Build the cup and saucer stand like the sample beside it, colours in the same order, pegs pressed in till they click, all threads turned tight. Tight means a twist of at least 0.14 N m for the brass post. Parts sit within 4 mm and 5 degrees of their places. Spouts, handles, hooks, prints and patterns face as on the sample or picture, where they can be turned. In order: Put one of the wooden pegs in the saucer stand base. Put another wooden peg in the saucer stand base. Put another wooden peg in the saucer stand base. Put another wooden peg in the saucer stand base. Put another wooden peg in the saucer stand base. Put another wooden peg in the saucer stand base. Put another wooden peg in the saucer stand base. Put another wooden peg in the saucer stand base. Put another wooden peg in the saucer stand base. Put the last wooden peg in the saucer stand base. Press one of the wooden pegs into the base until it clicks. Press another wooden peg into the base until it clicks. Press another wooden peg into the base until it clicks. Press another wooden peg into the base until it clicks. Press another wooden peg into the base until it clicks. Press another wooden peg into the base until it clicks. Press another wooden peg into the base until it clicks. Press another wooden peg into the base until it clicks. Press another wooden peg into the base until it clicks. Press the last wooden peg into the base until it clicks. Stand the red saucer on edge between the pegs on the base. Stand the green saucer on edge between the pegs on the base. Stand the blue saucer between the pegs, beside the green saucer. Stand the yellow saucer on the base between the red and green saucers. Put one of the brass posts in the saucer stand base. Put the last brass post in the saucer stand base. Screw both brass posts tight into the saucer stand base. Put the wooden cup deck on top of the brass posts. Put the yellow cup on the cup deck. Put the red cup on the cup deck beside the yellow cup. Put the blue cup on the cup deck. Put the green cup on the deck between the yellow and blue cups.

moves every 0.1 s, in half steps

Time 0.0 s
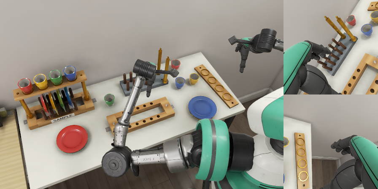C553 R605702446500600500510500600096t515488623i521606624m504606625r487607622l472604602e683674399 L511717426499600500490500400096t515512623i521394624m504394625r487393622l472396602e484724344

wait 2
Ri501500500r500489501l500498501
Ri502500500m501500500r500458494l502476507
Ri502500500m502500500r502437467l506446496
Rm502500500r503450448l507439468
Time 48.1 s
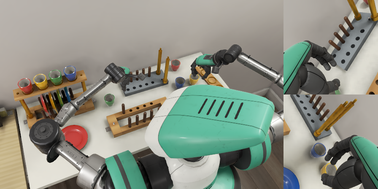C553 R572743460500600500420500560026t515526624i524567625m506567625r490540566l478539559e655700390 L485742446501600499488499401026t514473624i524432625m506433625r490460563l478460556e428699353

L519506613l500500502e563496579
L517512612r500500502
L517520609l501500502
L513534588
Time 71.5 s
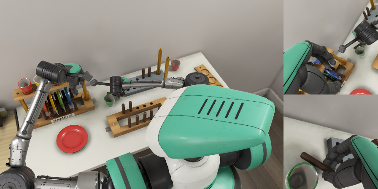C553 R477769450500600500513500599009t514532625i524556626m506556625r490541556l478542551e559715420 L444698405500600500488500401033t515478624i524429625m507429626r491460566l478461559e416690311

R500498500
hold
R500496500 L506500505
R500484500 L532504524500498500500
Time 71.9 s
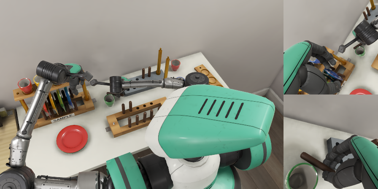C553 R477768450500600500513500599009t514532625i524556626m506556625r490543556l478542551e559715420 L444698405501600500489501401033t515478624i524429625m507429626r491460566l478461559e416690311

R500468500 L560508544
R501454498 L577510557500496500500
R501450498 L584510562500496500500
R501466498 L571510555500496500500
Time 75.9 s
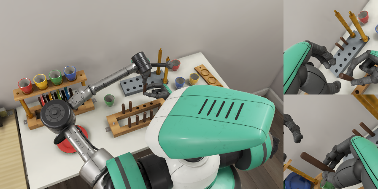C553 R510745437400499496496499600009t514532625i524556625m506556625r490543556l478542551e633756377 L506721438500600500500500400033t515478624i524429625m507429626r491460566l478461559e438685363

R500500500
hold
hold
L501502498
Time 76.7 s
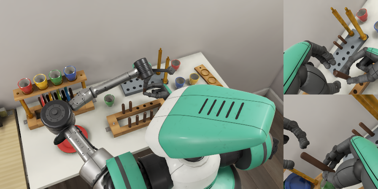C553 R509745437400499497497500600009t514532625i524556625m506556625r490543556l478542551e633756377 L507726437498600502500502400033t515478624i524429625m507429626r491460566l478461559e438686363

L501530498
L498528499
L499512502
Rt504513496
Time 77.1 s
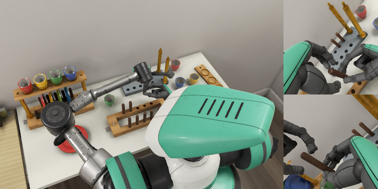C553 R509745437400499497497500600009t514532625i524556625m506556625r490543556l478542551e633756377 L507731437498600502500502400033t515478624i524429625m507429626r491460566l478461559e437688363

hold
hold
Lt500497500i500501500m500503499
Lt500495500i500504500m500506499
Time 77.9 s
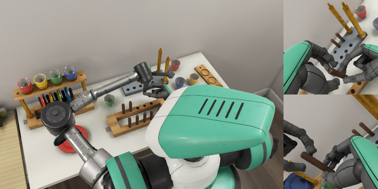C553 R510745437400499497497500600009t515532625i524556625m506556625r490543556l478542551e633756377 L507731437498600502500502400020t515471624i524435625m506436625r491460566l478461559e437688363

Lt500496500i500504500m500504500
Lt500496500i500504500m500505500
Li500504500m500505500
Lt500496500i500504500m500505500
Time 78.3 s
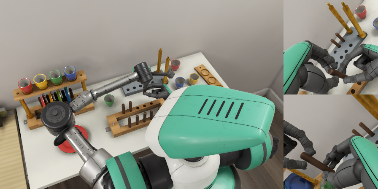C553 R509745437400499497497500600009t515532625i524555625m506556625r490543556l478542551e633756377 L507731437498600502500502400011t515467624i524440625m507442625r491460566l478461559e437688363

Lt500496500i500504500m500501500
Lt500496500i500504500m500499500
Lt500499499i500500499m500502499
Lt501495498i499502499m499505498r499499499l500500499
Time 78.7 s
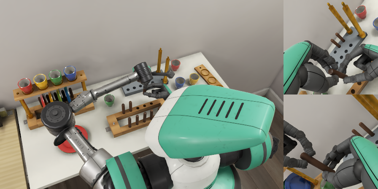C553 R509745437400499497497500600009t515532625i524555625m506556625r490543556l478542551e633756377 L507731437498600502500502400008t515465624i524441625m507442625r491460566l478461559e437688363

Lt501494498i499503499m499506498r500500497l501500497
Lm500504498r500500497
Lm500503499r500500497
Lt500494498i499504498r500500497l500500498
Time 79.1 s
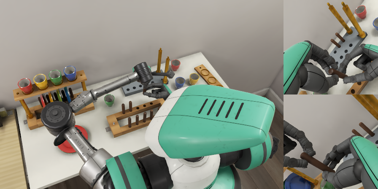C553 R509745437400499497497500600009t515532625i524555625m506556625r490543556l478542551e633756377 L507731437498600502500502400006t515464624i524441625m506445625r490460563l479461556e437688363

Lr500500497l500500498
Rt503510497i499494498m500497499 Lt500493498m500503499r500500497l500499498
Rt501504499i500498499m500499499 Lr500500497l501499498
R500500500500498500500t500499500i500501500m500501500 Li499505499l500499498
Rt500499500i500501500 Lr500499498l500499498
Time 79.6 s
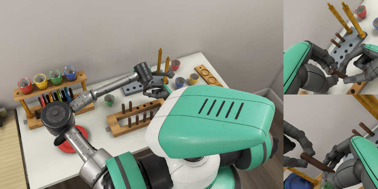C553 R510745437400499497497500600010t515531625i524556625m507556625r490543556l478542551e633756378 L507731437498600502500502400006t515464624i524441625m506445625r490460559l479460553e437688363

R500500500500500500500t500498500i500502500m500502500 Lt500493498
Rt500498500i500503500m500503500 Lt500492498l500499499
Rt500495500i500507500m500507500r500499501l500499501 Lm500504499r499499499l500499499
R506498499t500492499i500512500m500512500r500499502l500500503
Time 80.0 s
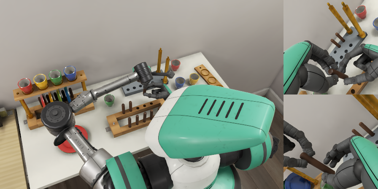C553 R510745437400499497497500600017t514528625i524560625m507561625r490543556l478541551e633756378 L507731437498600502500502400006t515464624i524442625m506445625r490459557l478458552e437688363

R511498499t501493499i500512500m500512500r500498506l500499503 Lt501491497i499506498m500504498r499499499
R521500499r500499504l501497504 Lr500498499
R533500500r500497504l501498505
R544500501r500498503l500500503
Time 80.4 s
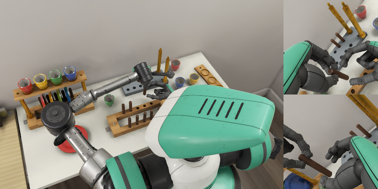C553 R514745437400499497497500600036t515521624i524571625m507572625r490540561l479539556e636754375 L507731437498600502500502400005t515464624i524442625m506445625r490457556l478458551e437688363

R550500501r500499503l500501503
R534500501l500500502
Rt500501500r500500502
Rr500501502
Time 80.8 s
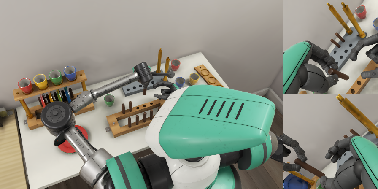C553 R521745437400499497497500600036t515521624i524572625m507572625r490539564l478539559e641751371 L507731436498600502500502400005t515464624i524442625m506445625r490457556l478458551e437688363

hold
R502496501500502497500
R515482514501506486500e524466528
R526468525501512473500e543426559
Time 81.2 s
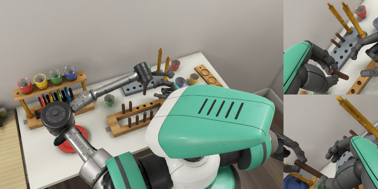C553 R522744439400503499499500600035t515522624i524572625m507572625r490540566l478539559e643749374 L507731436498600502500502400005t515464624i524442625m506445625r490457556l478458551e437688363

R531462532500514467500
R533460533498514466500 L500500500
R533458536497512465500
R533458536496510462500
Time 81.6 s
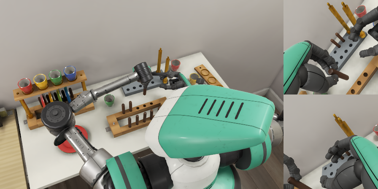C553 R529737446404527508508500600035t515522624i524572625m507572625r490540566l478539559e652725388 L507731437498600502500502400005t515464624i524442625m506445625r490457556l478458551e437688363

R533458536496506462500
R536458535496504462500
R537456531495500464500
R538454526495496464500
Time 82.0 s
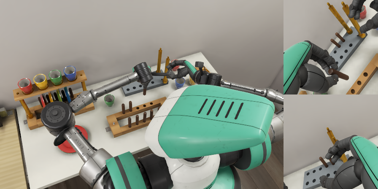C553 R537730454415552510511499599035t515522624i524572625m507572625r490540566l478539559e654708393 L507731437498600502500502400005t515464624i524442625m506445625r490457556l478458551e437688363

R537452518497490465500
R534452508497486465500
R531454499498482466500
R530456490500478467500
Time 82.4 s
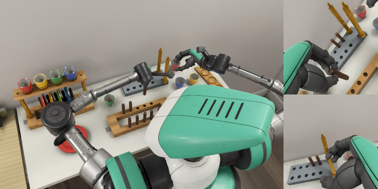C553 R545721456431572502502499600035t515522624i524572625m507572625r490540566l478539559e653705394 L507731437498600502500502400005t515464624i524442625m506445625r490457556l478458551e437688363

R527460485500476470500
R525464481500476470500
R521468476502474471500
R520470475505472474500
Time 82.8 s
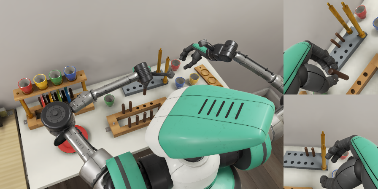C553 R551713452448585492485500599035t515522624i524572625m507572625r490540566l478539559e651707397 L507731437498600502500502400005t515464624i524442625m506445625r490457556l478458551e437688363

R516472472506472476500
R514472473506472476500
R514476473507470478500
R512478474508470476500
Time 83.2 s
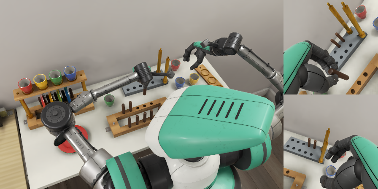C553 R554709447464592488467500594035t515522624i524572625m507572625r490540566l478539559e648708401 L507731436498600502500502400005t515464624i524442625m506445625r490457556l478458551e437688363

R512478474509470479500
R511478473510470480500
R514478473512468481500
R514478473512468481500
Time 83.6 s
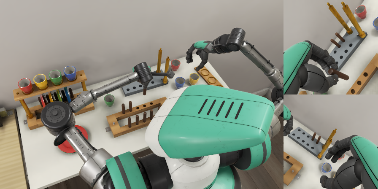C553 R558704440483598489444499583035t515522624i524572625m507572625r490540566l478539559e645708404 L507731437498600502500502400005t515464624i524442625m506445625r490457556l478458551e437688363

R514480473511468483500
R511480473512470484500
R511480473514470485500
R512480474514470488500
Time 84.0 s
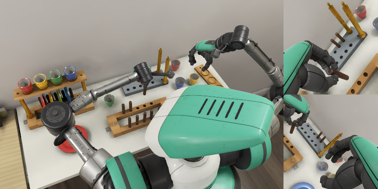C553 R561700435496600496427500569035t515522624i524572625m507572625r490540566l478539559e643707406 L507731437498600502500502400005t515464624i524442625m506445625r490457556l478458551e437688363

R509488485509480492500
hold
R500500500
hold
